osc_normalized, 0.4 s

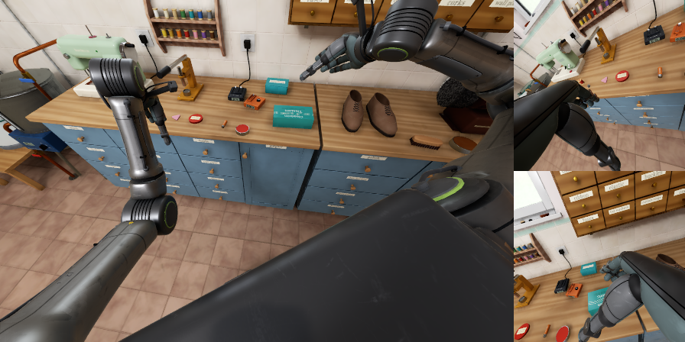R 570 -440 318, 62 40 -67, 55 -83 1, 112, tips 18 -13 147, 24 124 148, 5 111 148, -15 118 145, -33 120 124. L 704 42 155, 0 0 -100, -100 0 0, 114, tips 18 13 147, 25 -124 148, 5 -124 149, -15 -125 145, -33 -123 122. Camera 123 -36 544, 55 -27 -79, -43 -90 0

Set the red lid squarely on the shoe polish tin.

[0.001, 0.001, 0.000, 0.000, 0.000, 0.001, -0.42, 0.000, 0.000, 0.000, -0.017, 0.000, -0.004, 0.015, -0.221, -0.280, 0.018, -0.292, -0.385, 0.041, -0.386, -0.335, -0.001, 0.004, 0.000, 0.000, 0.000, 0.001, -1.00, 0.000, 0.000, 0.000, 0.000, 0.000, 0.000, 0.000, 0.000, 0.000, 0.000, 0.000, 0.000, 0.000, 0.000, 0.000]
